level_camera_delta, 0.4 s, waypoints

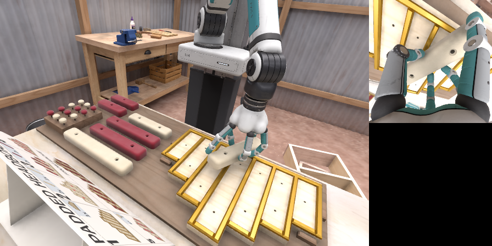R 203 366 448, 0 100 1, 50 1 -86, 52, tips 0 -34 146, 98 -33 141, 20 28 146, -20 28 146, -96 -32 142. Base. Camera 474, 5 54 84, 100 -9 0

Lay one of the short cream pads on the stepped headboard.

R568501431500466500485t500507497i496502502m497492498r503494498l506502503 B500500500
